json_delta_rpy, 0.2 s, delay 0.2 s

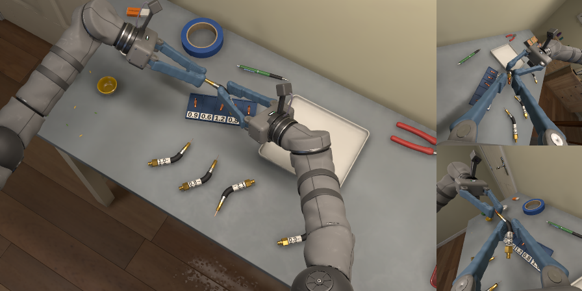R 725 98 136, 23 93 -27, 92 -30 -24, 12. L 714 168 159, 22 -86 -45, -76 -44 47, 13. Camera 233 -225 1177, 32 24 -92, 53 -85 -3

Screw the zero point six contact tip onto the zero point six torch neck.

{"right": {"position": {"x": 0.0, "y": -0.1, "z": 0.0}, "grip": 0.05}, "left": {"position": {"x": 0.6, "y": 0.1, "z": 0.2}, "rotation": {"roll": -3.0, "pitch": 21.2, "yaw": 10.5}}}
